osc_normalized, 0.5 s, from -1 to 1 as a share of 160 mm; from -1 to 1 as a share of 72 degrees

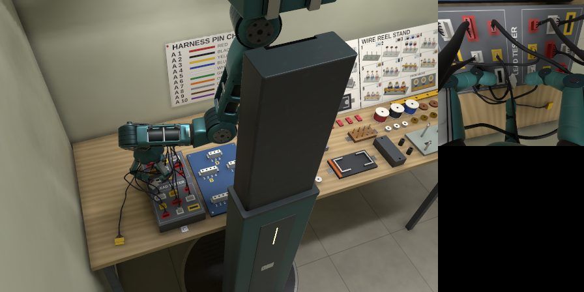R 182 270 875, -17 -7 -98, -81 58 9, 50, tips 0 -33 138, 28 16 138, -29 17 138. Base. Camera -630 386 1924, 61 -26 -75, -38 -93 2

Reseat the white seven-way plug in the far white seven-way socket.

[-0.090, 0.058, -0.051, -0.123, 0.047, -0.013, 0.57, 0.000, 0.028, -0.014, -0.037, -0.023, -0.020, 0.035, -0.020, -0.016, 0.000, 0.000, 0.000]
